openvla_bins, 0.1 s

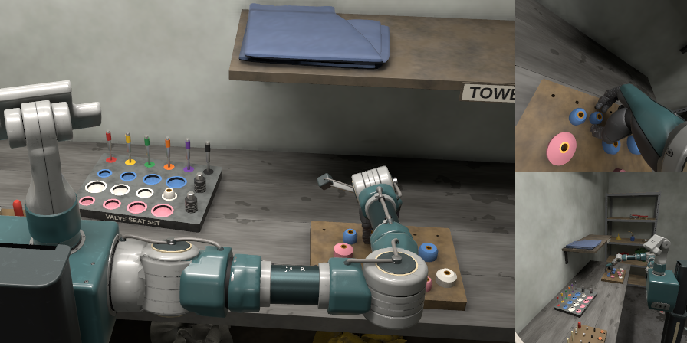R 243 129 1620, -1 81 58, 36 -54 76, 33, tips 15 23 124, 24 70 125, 7 71 125, -10 41 66, -22 39 60. Base. Camera 1058, 2 -83 -56

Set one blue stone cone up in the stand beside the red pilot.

128 128 128 128 128 128 87 128 128 128 128 128 128 128 128 128 128 128 128 128 128 128 128 128 128
